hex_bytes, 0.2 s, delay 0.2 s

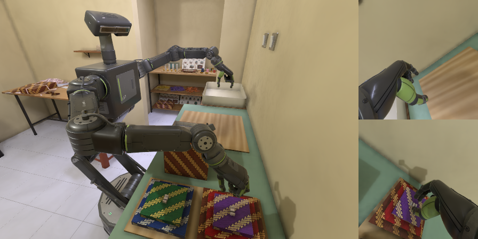R 163 443 350, -2 100 2, 97 2 -23, 21, tips 15 28 125, 23 65 125, 6 65 125, -10 40 66, -21 39 59. L 303 301 1036, 1 100 0, -97 1 25, 43, tips 15 -7 125, 15 -86 126, 6 -44 75, -10 -40 66, -21 -39 60. Base. Camera 581, 0 47 88, 100 0 0

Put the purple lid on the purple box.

7DD8138E3800800800C6A8008008008008008008008008008008008008008008008008008008008008008EC800800800800800800800800800800800800800800800800800800
